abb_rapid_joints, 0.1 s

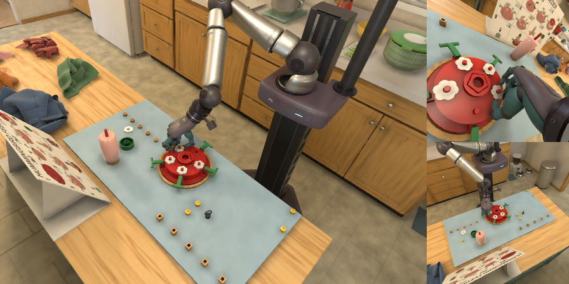R joints 81 74 58 120 -140 47 98, 458 -204 49, 3 3 -100, 87 -50 1, 28, tips 16 18 107, 16 76 108, 6 44 69, -10 40 61, -22 40 55. Torso joints 798. Base. Camera 987 322 843, -58 -41 -71, -64 76 9
MoveAbsJ [80.5,74.2,57.8,120.5,-140.0,46.8,98.4], vmax, fine, tool0;
g_MoveTo 27.6;
Set_thumb [15.8,17.6,107.0];
Set_index [16.4,75.9,107.5];
Set_middle [6.2,44.4,69.2];
Set_ring [-10.1,40.3,61.3];
Set_little [-21.6,40.1,54.5];
Set_torso [797.5];
Set_base [0.0,0.0,0.0];

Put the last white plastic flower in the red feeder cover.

MoveAbsJ [80.8,71.8,59.1,120.9,-136.9,46.3,97.7], vmax, fine, tool0;
g_MoveTo 27.4;
Set_thumb [15.7,17.9,107.0];
Set_index [16.3,76.1,107.4];
Set_middle [6.2,43.4,74.2];
Set_ring [-10.1,40.3,63.3];
Set_little [-21.1,39.7,58.4];
